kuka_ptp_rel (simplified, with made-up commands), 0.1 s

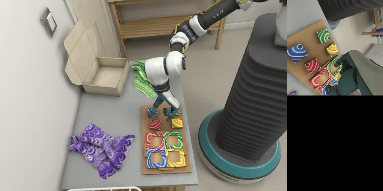R joints 8 48 110 66 -92 -117, 440 -397 906, 60 -16 -78, -45 74 -50, 35, tips 15 12 125, 15 81 126, 6 44 75, -10 40 67, -22 39 59. Torso joints 375. Base. Camera 820 -206 1602, -51 -35 -78, -44 89 -11

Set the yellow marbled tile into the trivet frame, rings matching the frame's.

PTP_REL {A1 0.43, A2 -0.10, A3 -1.43, A4 3.08, A5 -1.19, A6 1.56}
